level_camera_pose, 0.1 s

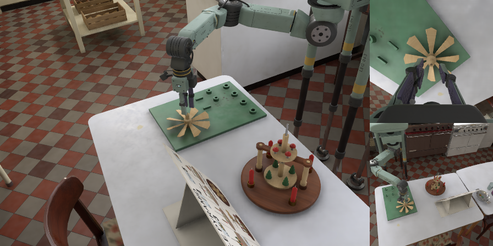R -65 740 979, 0 100 0, -35 0 -94, 36. Base. Camera 846, -6 64 77, 100 9 0
R484685495500600500465500406036 B500500500

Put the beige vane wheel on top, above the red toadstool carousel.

R484691495500600500465500406036
